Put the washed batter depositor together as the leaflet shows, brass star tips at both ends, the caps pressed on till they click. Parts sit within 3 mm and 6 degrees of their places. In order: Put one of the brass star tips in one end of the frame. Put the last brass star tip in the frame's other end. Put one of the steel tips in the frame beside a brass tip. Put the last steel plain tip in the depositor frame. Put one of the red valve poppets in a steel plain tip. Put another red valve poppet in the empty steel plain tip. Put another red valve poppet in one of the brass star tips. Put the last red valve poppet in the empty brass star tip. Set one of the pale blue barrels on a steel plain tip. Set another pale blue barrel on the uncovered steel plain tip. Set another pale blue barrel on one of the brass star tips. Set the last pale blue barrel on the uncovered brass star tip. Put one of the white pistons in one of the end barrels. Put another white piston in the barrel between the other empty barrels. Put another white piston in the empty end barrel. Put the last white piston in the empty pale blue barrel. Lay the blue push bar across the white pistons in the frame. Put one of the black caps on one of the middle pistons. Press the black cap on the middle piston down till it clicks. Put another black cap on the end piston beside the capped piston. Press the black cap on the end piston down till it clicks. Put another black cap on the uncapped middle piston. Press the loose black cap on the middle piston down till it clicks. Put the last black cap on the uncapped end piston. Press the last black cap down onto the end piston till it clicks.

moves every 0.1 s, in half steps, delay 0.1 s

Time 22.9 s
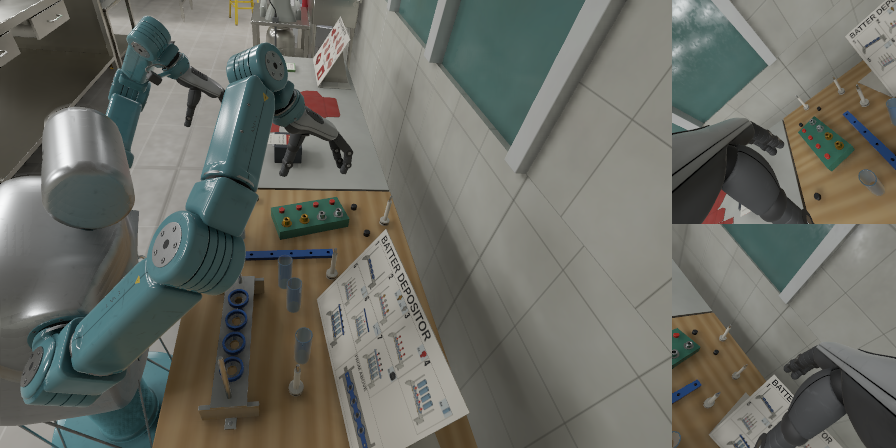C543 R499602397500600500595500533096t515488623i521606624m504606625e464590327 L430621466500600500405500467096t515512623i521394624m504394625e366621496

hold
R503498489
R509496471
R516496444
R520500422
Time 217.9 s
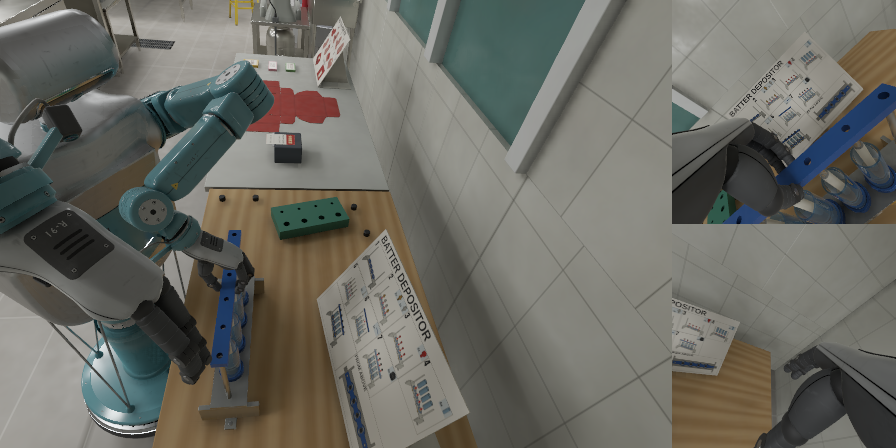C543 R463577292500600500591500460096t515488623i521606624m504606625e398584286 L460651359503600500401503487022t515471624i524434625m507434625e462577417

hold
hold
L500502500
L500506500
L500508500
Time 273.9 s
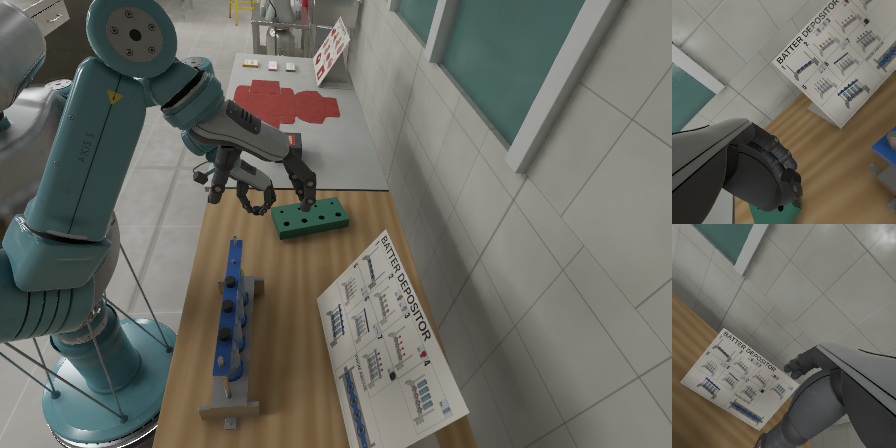C543 R482577343500600500599500510096t515488623i521606624m504606625e428584305 L464654420500600499401500489014t515467624i524440625m506438625e417605491

L496450402e530470413
L491460399e526476406
L488474397e520480405
L483494399
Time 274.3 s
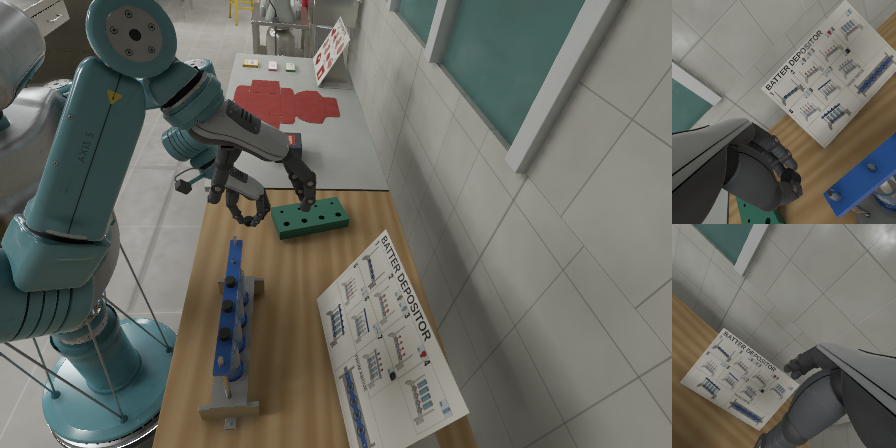C543 R482577343500600500600500510096t515488623i521606624m504606625e428584305 L463644399500600499401500489013t515467624i524440625m506438625e423598472

L479514408
L479530431
L481534455
L488522478498500499500
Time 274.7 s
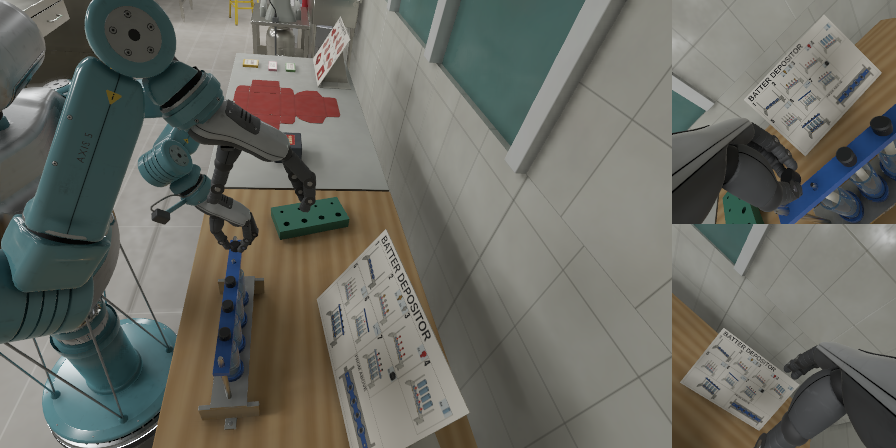C543 R482577343500600500600500510096t515488623i521606624m504606625e428584305 L459647382500600499401500488013t515467624i524440625m506438625e426599454

L496508493
hold
hold
hold
hold
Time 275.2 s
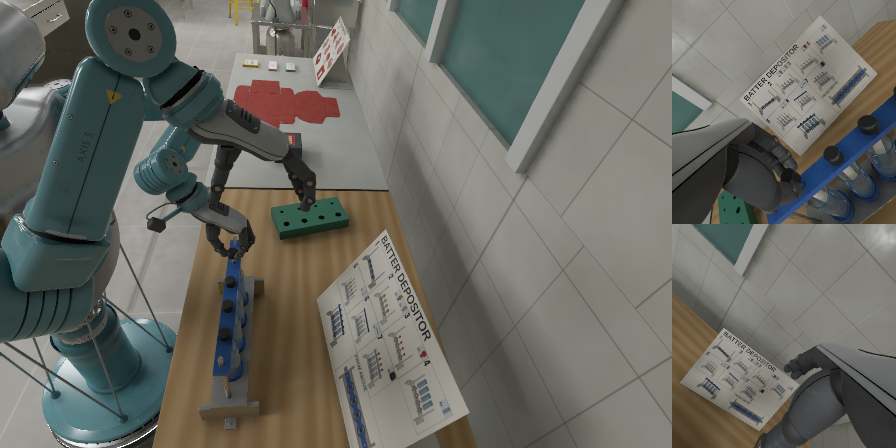C543 R482577343500600500599500510096t515488623i521606624m504606625e428584305 L458649380501600498401500489013t515467624i524440625m506438625e426600452

L499500502
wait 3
L502502499
L502508499502500501500
L500512500
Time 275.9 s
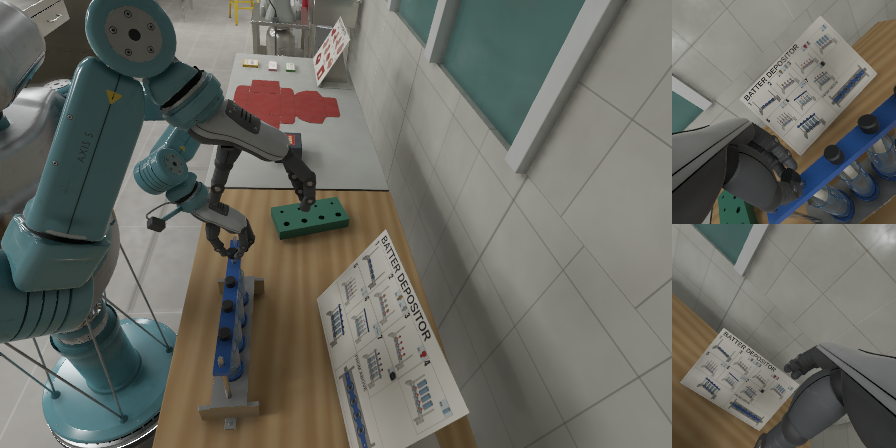C543 R482577343500600500599500510096t515488623i521606624m504606625e428584305 L458649380501600498401500489013t515467624i524440625m506438625e426600452

L500512500
L499510498502500499500
L499508498
L500508500
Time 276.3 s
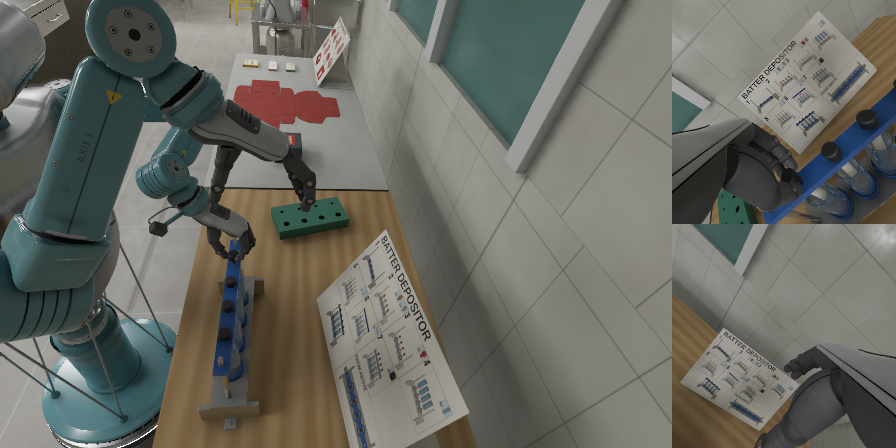C543 R482577343500600500599500510096t515488623i521606624m504606625e428584305 L458652380500600500401500489013t515467624i524440625m506438625e426602451

L500508500
L500506500
hold
hold
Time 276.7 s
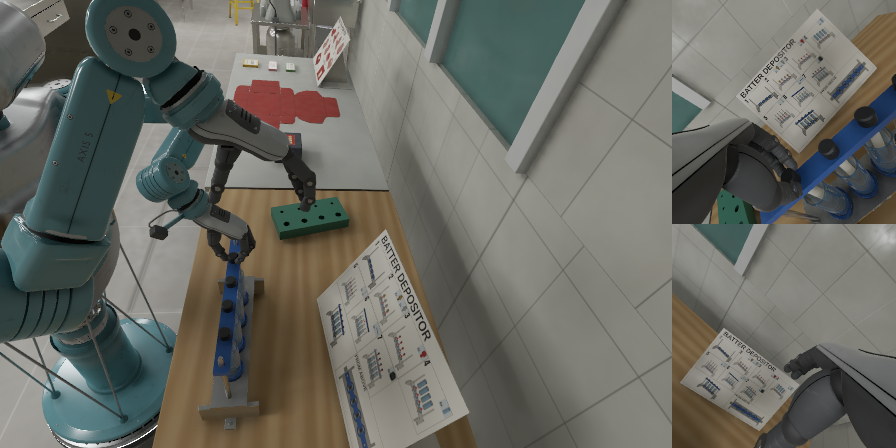C543 R482577343500600500599500510096t515488623i521606624m504606625e428584305 L458653380500600500401500488013t515467624i524440625m506438625e426602451

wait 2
L500504500
L500506500t501490497i499505498m500504499
Lt500497499i500502499m500502499
L500502500t500501500i500499500m500499500
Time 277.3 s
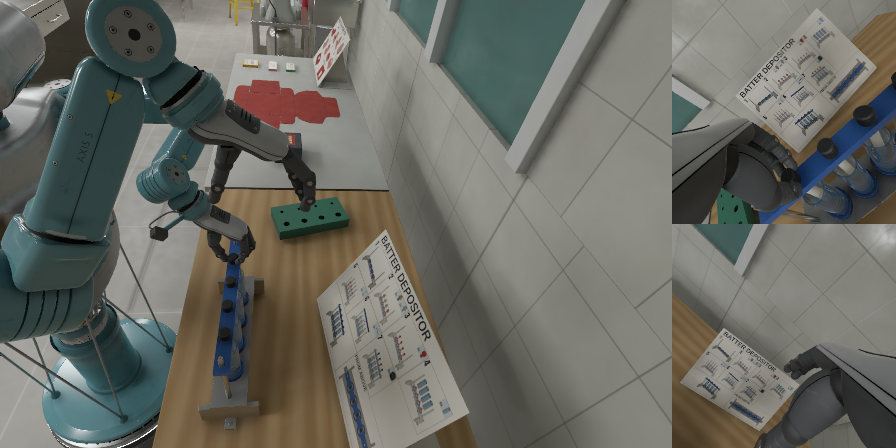C543 R482577343500600500599500510096t515488623i521606624m504606625e428584305 L458654380500600500401500488014t515467624i524440625m506438625e426603451

Lt500501500i500499500m500499500
Lt500501500i500498500m500498500
Lt500502500i500497500m500498500
Lt500505500i500494500m500495500
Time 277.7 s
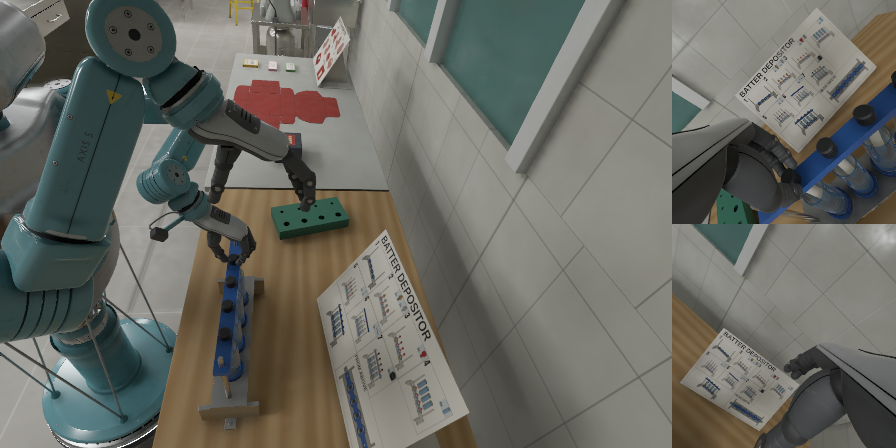C543 R482577343500600500599500510096t515488623i521606624m504606625e428584305 L458654380500600500401500489017t515469624i524438625m506436625e426603451

hold
Lm500498500
Lt500501500
L501498502m500501500
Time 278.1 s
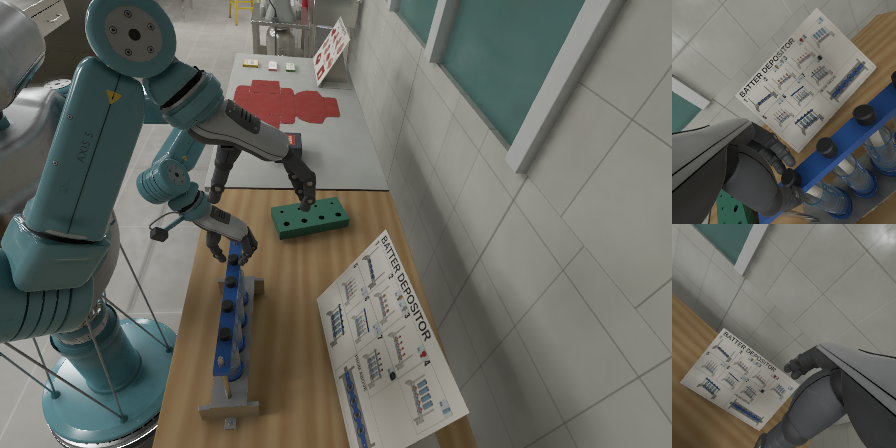C543 R482577343500600500599500510096t515488623i521606624m504606625e428584305 L458654380500600500401500489027t515474624i524433625m506432625e426603451

L502484501
L509472502
L522476504e497482505
L533488507
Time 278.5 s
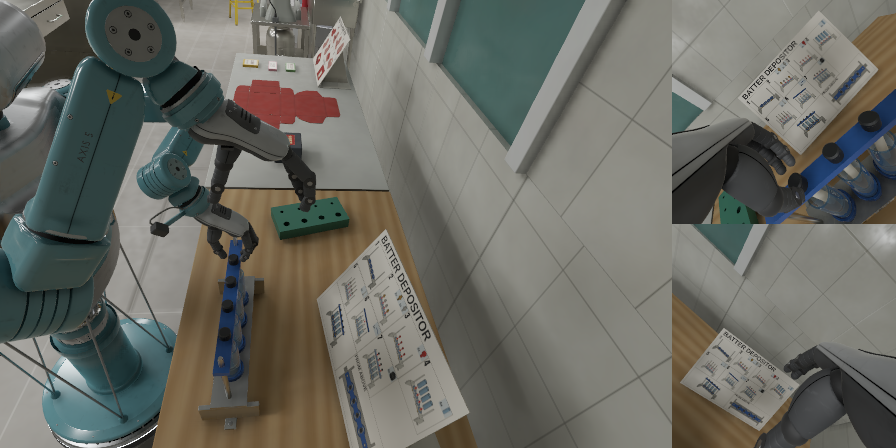C543 R482577343500600500599500510096t515488623i521606624m504606625e428584305 L459651381500600500401500489027t515474624i524433625m506432625e426602451

L526500505
L511506501
L502510499
L500514500
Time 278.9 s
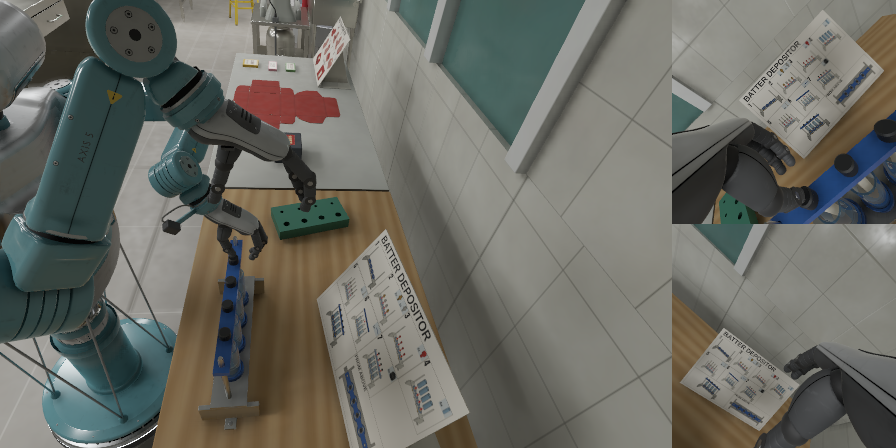C543 R482577343500600500599500510096t515488623i521606624m504606625e428584305 L463651381500600500401500489027t515474624i524433625m506432625e426601451

L500518500
L501522502
L501522502t501501500
hold
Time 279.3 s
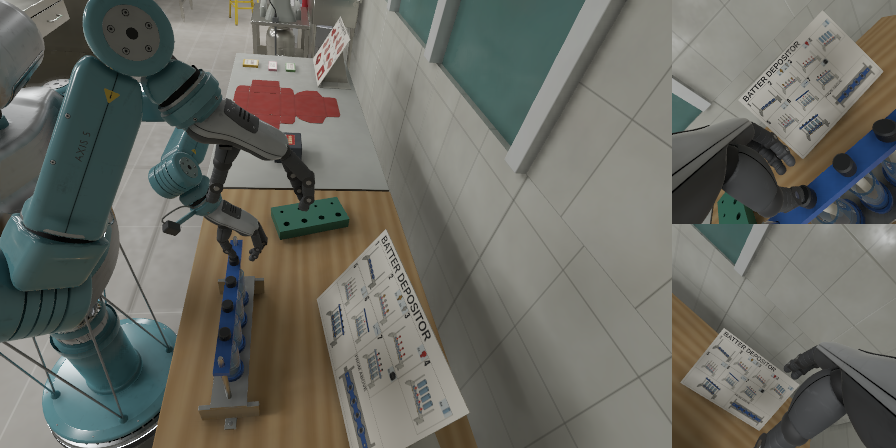C543 R481577343500600500599500510096t515488623i521606624m504606625e428584305 L463651381500600499401500489026t515473624i524433625m506432625e426601451

Lt501501501
hold
Lt501502501
L502510499t501502501
L504492499
L506470492t501509501i500494500m500494500
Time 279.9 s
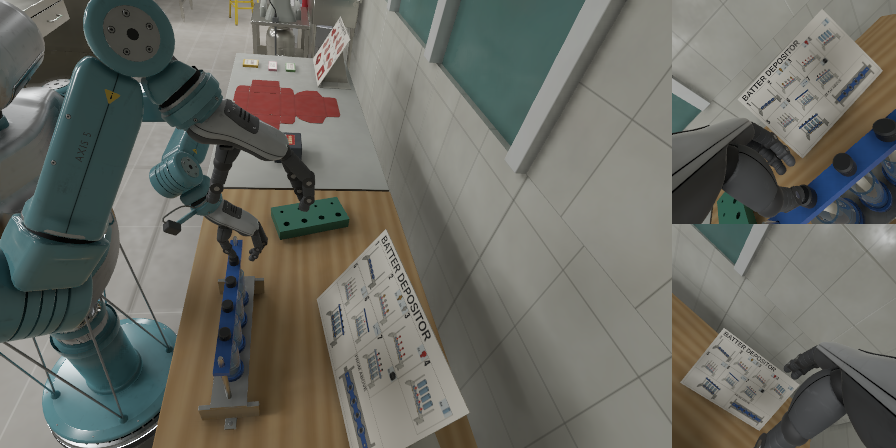C543 R482577343500600500600500510096t515488623i521606624m504606625e428584305 L463651381499600500401499489026t515474624i524433625m506432625e426602451

L508446483t500514500i500488500m500488500
L500434479t500511500
L488432480t499506500e488454480
L474440488e485442490
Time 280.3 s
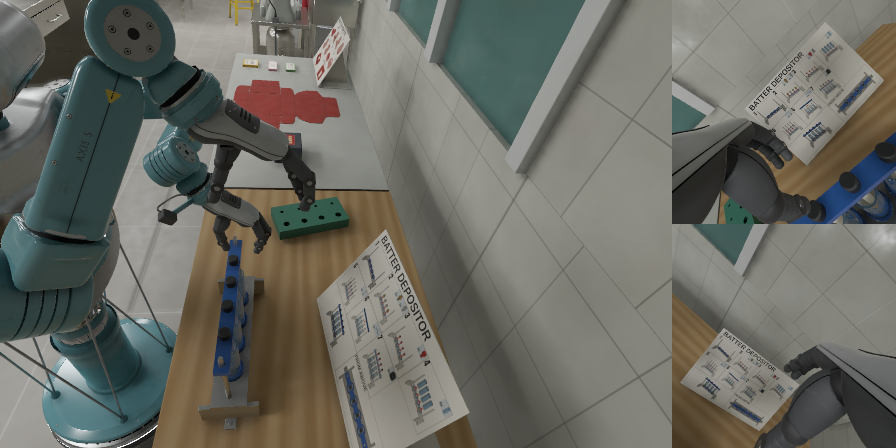C543 R482577343500600500599500510096t515488623i521606624m504606625e428584305 L464640378500600500401500489049t515486625i524422625m506422625e425597448

Re500500500 L464452497e486448502
L459470509e487458514
L460486519e489466522
L468494519e491474521
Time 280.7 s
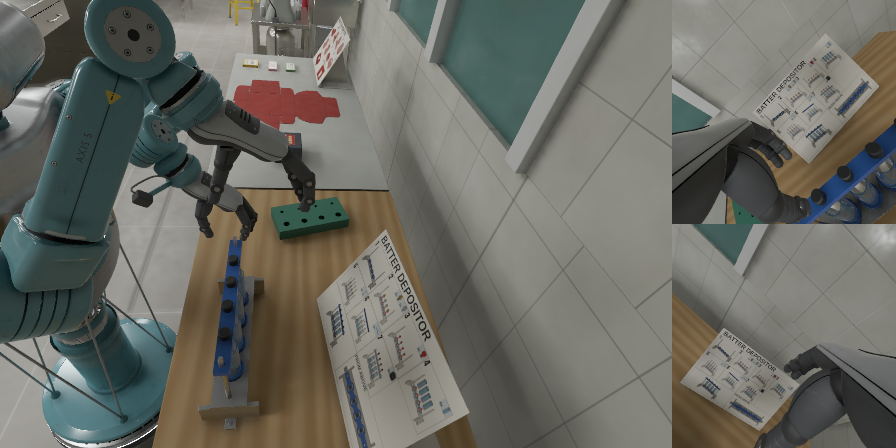C543 R482577343500600500600500510096t515488623i521606624m504606625e428584305 L457631378501600500401501488051t515486625i524421625m506421625e422587448

L482500511e495486512
hold
hold
hold
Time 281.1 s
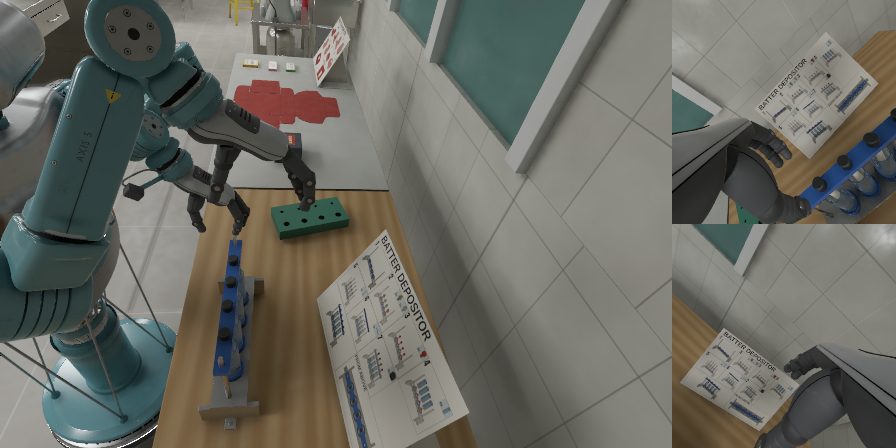C543 R482577343500600500599500510096t515488623i521606624m504606625e428584305 L453631380500600500401500488051t515486625i524421625m506421625e421583451

hold
hold
hold
hold
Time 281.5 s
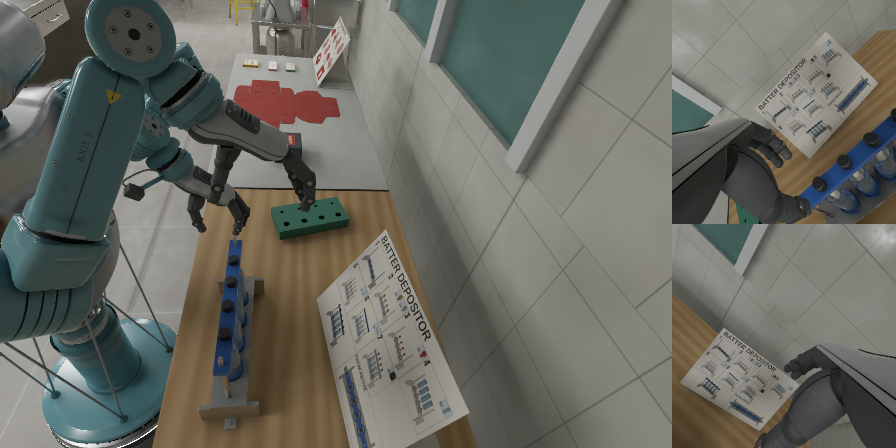C543 R482577343500600500599500510096t515488623i521606624m504606625e428584305 L453631380500600500401500488051t515486625i524421625m506421625e421583451

hold
hold
hold
hold
